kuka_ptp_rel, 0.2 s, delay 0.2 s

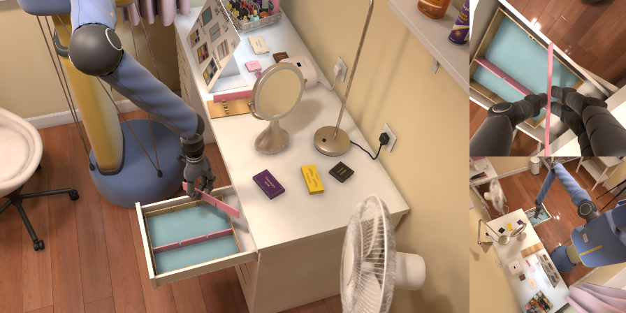R joints 45 89 -105 104 -27 -21 52, 323 -737 176, 6 -12 -99, 71 70 -4, 0, tips 0 -10 175, 15 11 178, -15 12 178. Torso joints 933. Base. Camera 291 -1694 1558, 10 62 -77, 99 -14 2

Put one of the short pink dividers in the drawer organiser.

PTP_REL {A1 5.83, A2 -2.26, A3 -7.82, A4 -4.60, A5 1.17, A6 4.81, A7 11.28}
